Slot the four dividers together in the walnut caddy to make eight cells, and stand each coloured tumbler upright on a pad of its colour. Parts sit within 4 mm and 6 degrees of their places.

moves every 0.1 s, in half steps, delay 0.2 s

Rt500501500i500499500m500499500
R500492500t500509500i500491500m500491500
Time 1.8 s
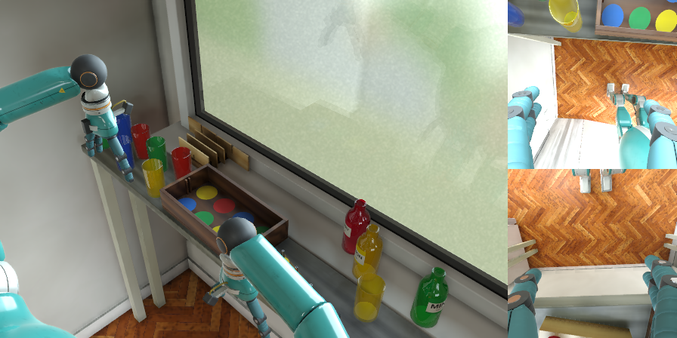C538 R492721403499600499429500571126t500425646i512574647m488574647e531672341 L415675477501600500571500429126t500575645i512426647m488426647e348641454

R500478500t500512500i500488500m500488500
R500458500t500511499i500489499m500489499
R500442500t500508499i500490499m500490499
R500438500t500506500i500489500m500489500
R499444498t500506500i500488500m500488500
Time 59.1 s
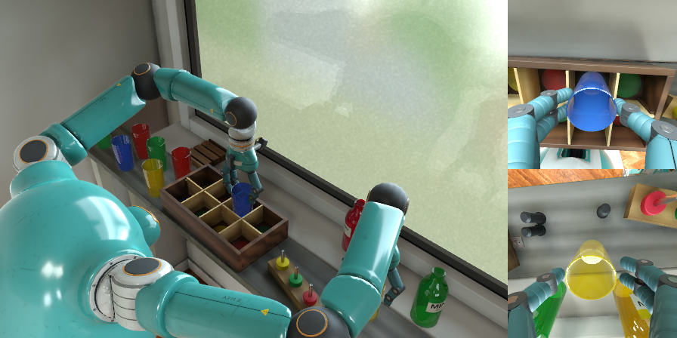C538 R560709411500600499432501573069t500456646i512543647m488543647e522657348 L492705482499600499568500427049t500533645i512468647m488467647e432650527

hold
Lt500493499i500505499m500506499
Lt500498500i500502500m500502500
Lt500501500i500499500m500499500
Lt500502500i500498500m500498500
L500500500t500503500i500497500m500497500
L500496500t500504500i500496500m500496500
L500474500t500509500i500491500m500492500
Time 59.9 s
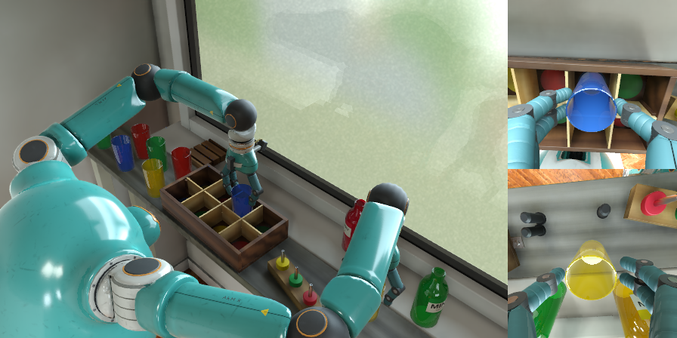C538 R560709411500600499432501573069t500456646i512543647m488543647e522657348 L492705482499600499568500427052t500535645i512467647m488466647e432650527

L499452503e493472495
L491442509500496500500t500505500e484464499
L480446518500494500500
L462462536500492500500
L444480554500490500500
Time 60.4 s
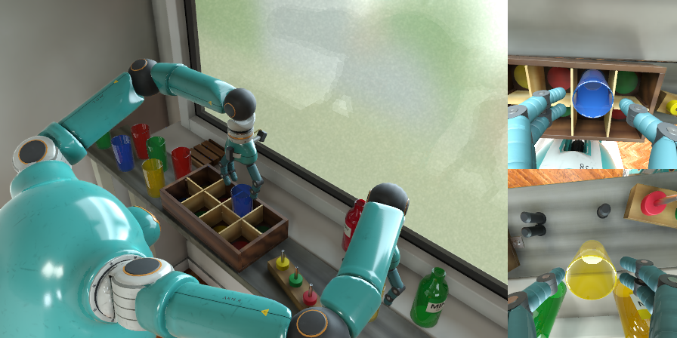C538 R560709411500600499432501573069t500456646i512543647m488543647e522657348 L491697483499600499569500428069t500544645i512458647m488458647e431645527

L425494571500486500500
L415502581500484500500
L409506584501484502500
L409506584501484502500e391502546
L412506584500484500500
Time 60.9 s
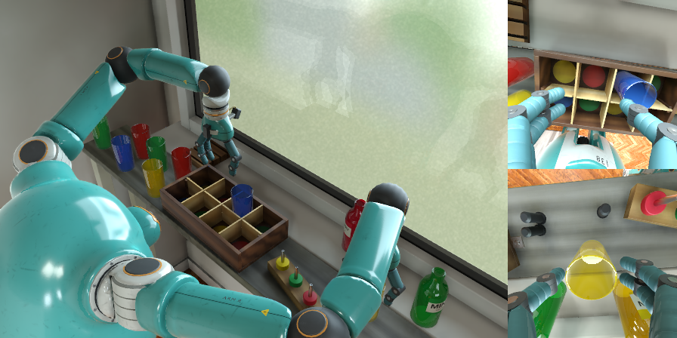C538 R560709411500600499432501573069t500456646i512543647m488543647e522657348 L475692498500600499577499436070t500544645i512457647m488457647e412643540

L412506584500484500500
L409506584501484502500
L409506584501484502500
L412506584501484502500
L412506584501484502500e391506490
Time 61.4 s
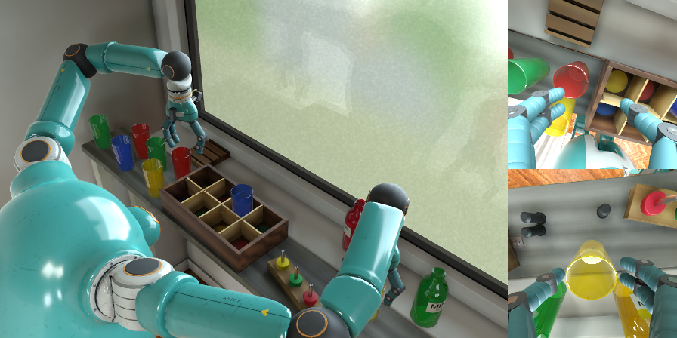C538 R560709411500600499432501573069t500456646i512543647m488543647e522657348 L450694522501600500586499448070t500544645i512457647m488457647e381646550

L412506584500484500500e397504480
L411504583500484500500e404506475
L414508579501484502500e416508474
L421504576501486502500
L441502557500488500500
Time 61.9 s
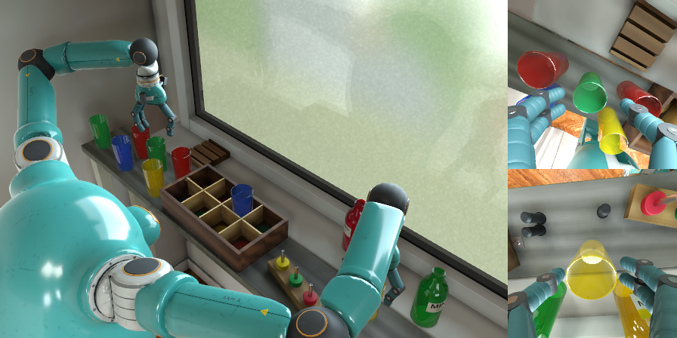C538 R560709411500600499432501573069t500456646i512543647m488543647e522657348 L426695545501600499593499462070t500544645i512457647m488457647e352648546

L462504536500492500500
L482502518
L495500504
hold
hold
